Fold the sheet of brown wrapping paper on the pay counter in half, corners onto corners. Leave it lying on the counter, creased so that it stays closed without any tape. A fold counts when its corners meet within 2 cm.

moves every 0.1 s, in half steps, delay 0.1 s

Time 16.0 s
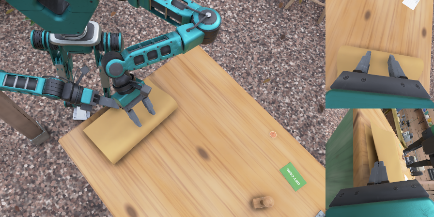C567 R472723345593537492532412466001e350711367 L496708327542580457428500430050e538661385

L500500500
L502500499
hold
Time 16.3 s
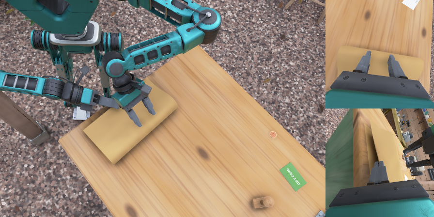C567 R472723345593537492532412466001e350711367 L496708327542580457428500430050e538661385

hold
L501498502
hold
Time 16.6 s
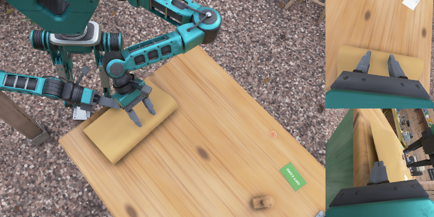C567 R472723345593537492532412466001e350711367 L497708327542580457428500430050e539661385

L500500500
L492510493
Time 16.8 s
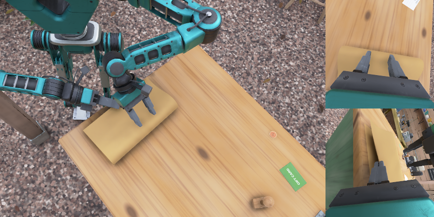C567 R472723345593537492532412466001e350711367 L497708327542580457428500430050e539661385

L480526479
L482544473
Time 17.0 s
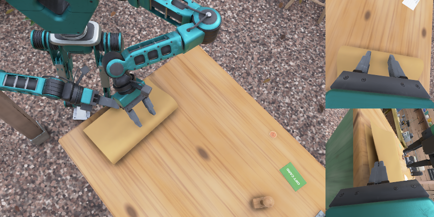C567 R472723345593537492532412466001e350711367 L495709326542580457428500430050e537662383

L498560479
L513560482
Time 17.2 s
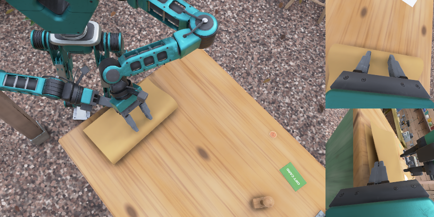C567 R472723345593537492532412466001e350711367 L494715323542580457429500430050e536665381

L521552480
L524538477
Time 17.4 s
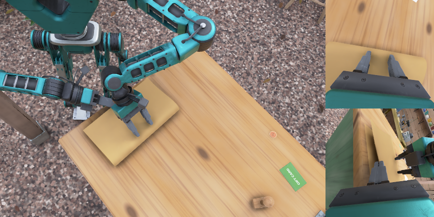C567 R472723345593537492532412466001e350711367 L496722321542580457429500430050e536667381

L527522473
L524512477
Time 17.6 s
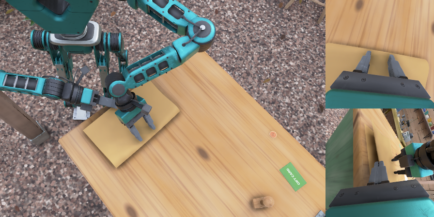C567 R472723345593537492532412466001e350711367 L498725318542580457429500430050e536668382

L514510484e500498500
L507512492e499496498
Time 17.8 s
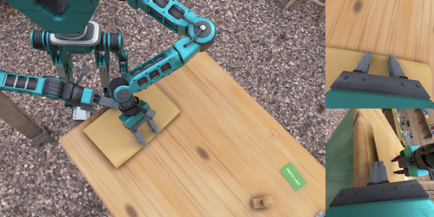C567 R472723345593537492532412466001e350711367 L501727316542580457429500430050e536668382

L503514496
R500500500500500500518 L500512500
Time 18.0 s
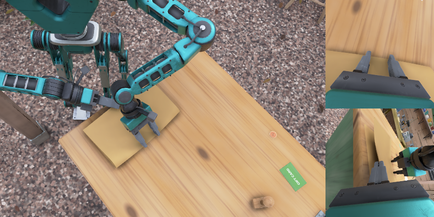C567 R472723345593537492532412466001e350711367 L501728315542580457428500430050e536668382

hold
L500512500
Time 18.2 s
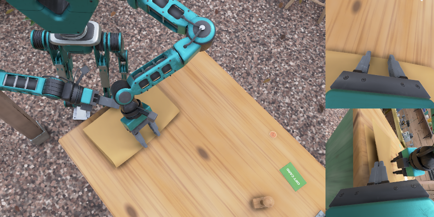C567 R472723345593537492532412466006e350711367 L501728315542580457429500430050e536668382

hold
hold
